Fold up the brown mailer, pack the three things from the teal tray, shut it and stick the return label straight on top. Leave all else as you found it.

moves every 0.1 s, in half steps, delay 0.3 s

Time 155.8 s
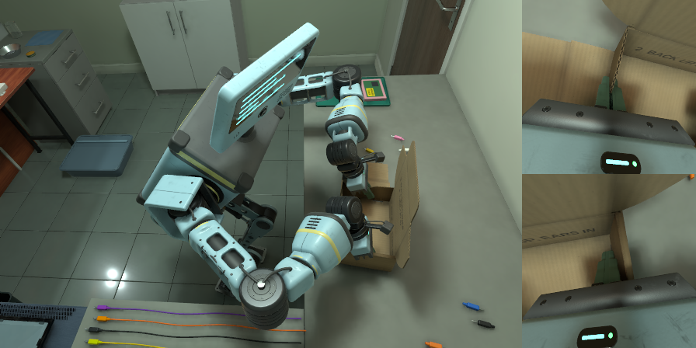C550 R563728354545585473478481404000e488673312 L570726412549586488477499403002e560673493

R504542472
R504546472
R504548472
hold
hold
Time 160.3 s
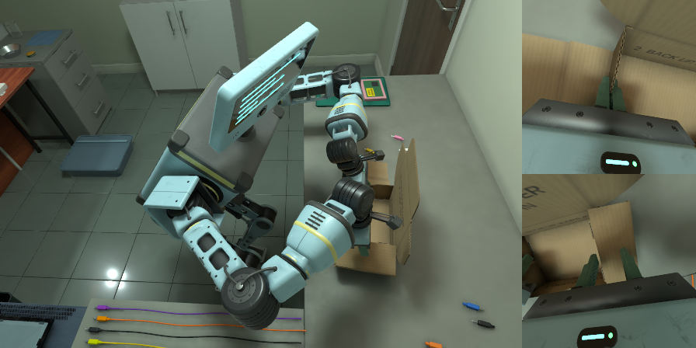C550 R553706355525597494477500403040e482665309 L571726414549586487476499403002e560673495

R515506522524502490500
R514506524522502489500
R515510527518500492500
R514514528510500494500
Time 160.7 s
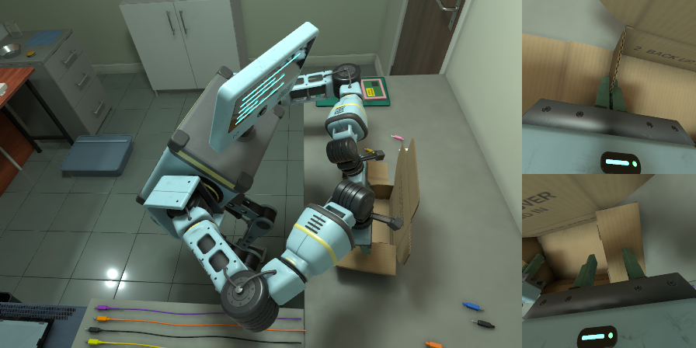C550 R555706358530595503478510403046e481667308 L571726414549586487476499403002e560673495

R514520528503500495494
R516528525492500498500
R517534519484502500488
R518544517483500502500e533496523
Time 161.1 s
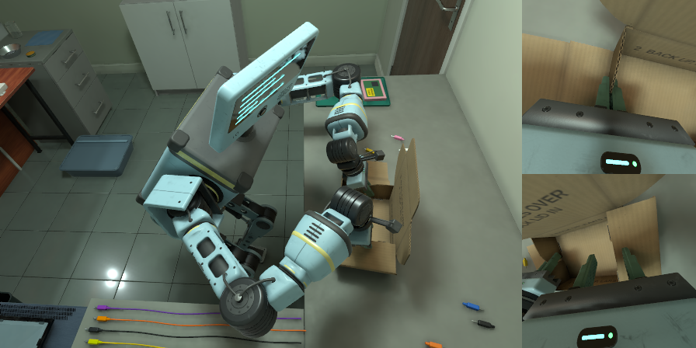C550 R558707363536592515478524405046e480670307 L571726414549586487476499403002e560673495

R522554510484500505485e532500525
R522566498484500507500
R521580500486498508485
R523592492487500507500
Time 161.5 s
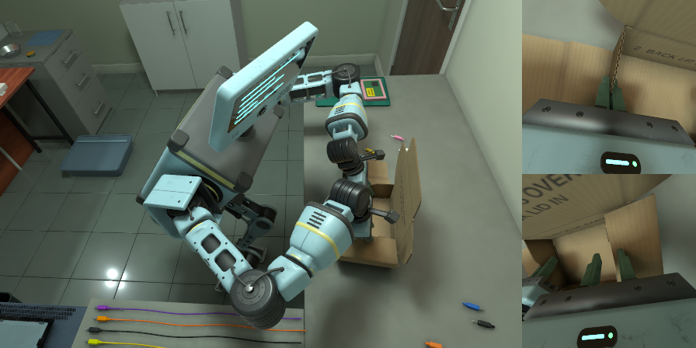C550 R560711368538593505478514404029e486669311 L571726414549586488478500403002e560673496

R509508496502500501506 L507506495500502500500
hold
hold
hold
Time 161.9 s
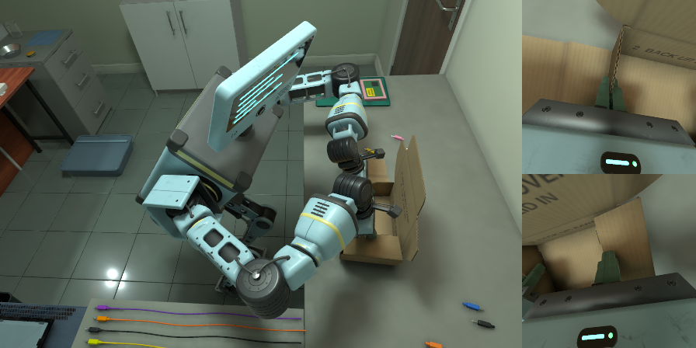C550 R562712366536593494477502403000e489667314 L572726415550586490480500402002e560673496

hold
R501488487511494501500
R500464475521488503500
R499454461530490501500 L500506500500502500500
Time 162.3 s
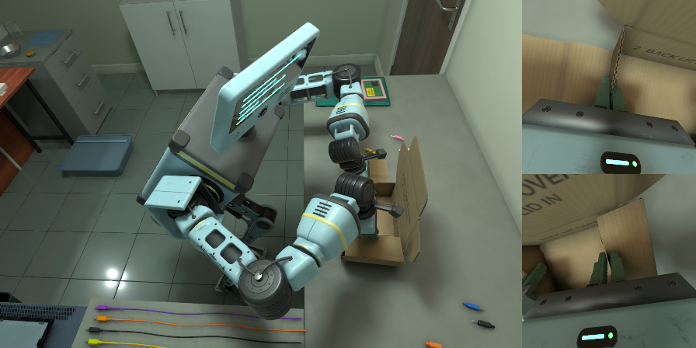C550 R563711366537593494477503403008e489667314 L573726415550586490481500402002e560673496

R497460457532494500532
R497476457535496499500
R499494461538498498540
R501510462538498498531
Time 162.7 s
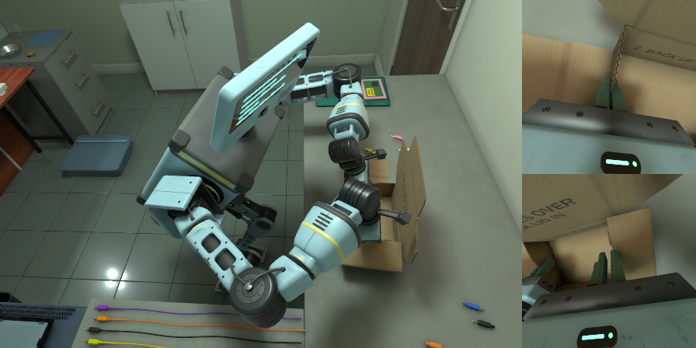C550 R563705361536593509483516403008e483668310 L572726415550586490480500402002e560673496

R500520459536498497500
R499532465531498499500
R498538476525498500500
R500526488515498502500
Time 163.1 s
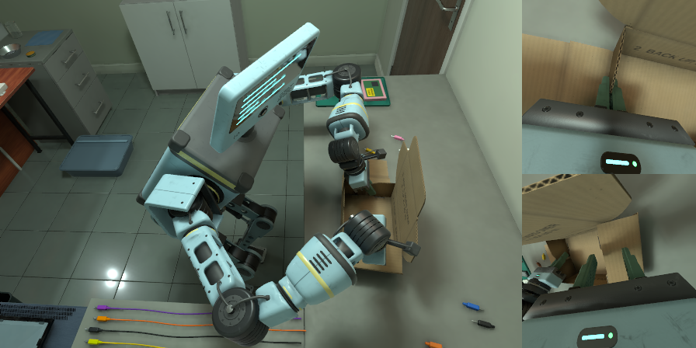C550 R562703352536587534485542410053e474675303 L572726415550586490480500402002e560673496

R500510496504500500500
hold
hold
hold
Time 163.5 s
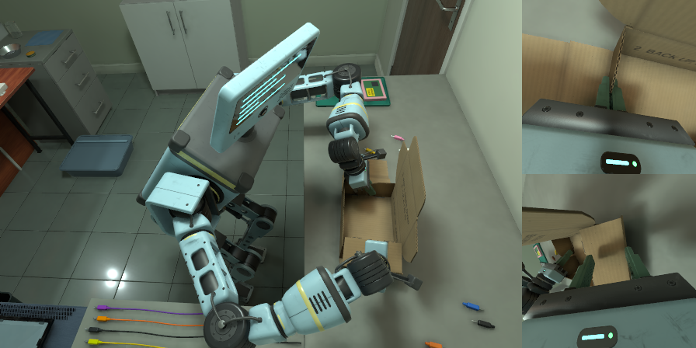C550 R562709346536579550486557419055e469683300 L572726415550586490480500402002e560673496

hold
hold
R499500502
hold
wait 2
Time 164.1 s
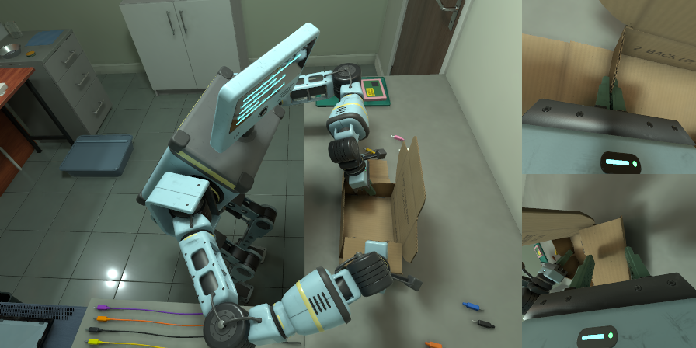C550 R561709346536579550486557419055e469683300 L572726415550586490480500402002e560673496

R495506493503502499510 L503512499
R491512488504504500500 L503518499
R491522492503504499500e483502493 L502520501
R495528502
R499524513
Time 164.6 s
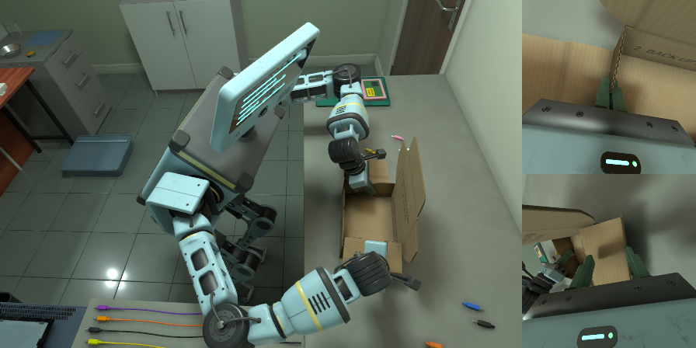C550 R561710346537578550486558420059e468683299 L572726415550586490480500402002e560673496

R502514524
R506500531
R507488532
R508484534499500502500
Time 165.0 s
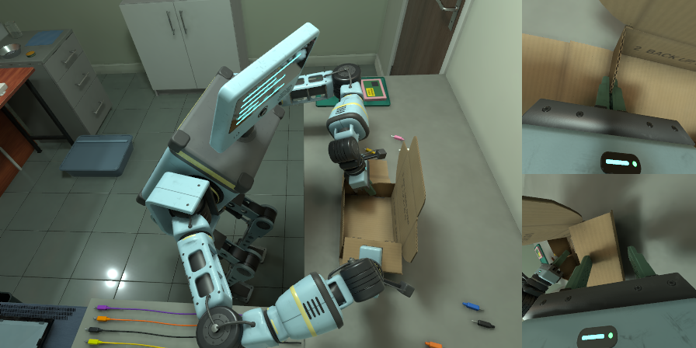C550 R559714346538578550485559421065e465684298 L572726415550586490480500402002e560673496

R509488537496500502500
R509494537490502501500
R508502534482502499495
R505510524477502501500
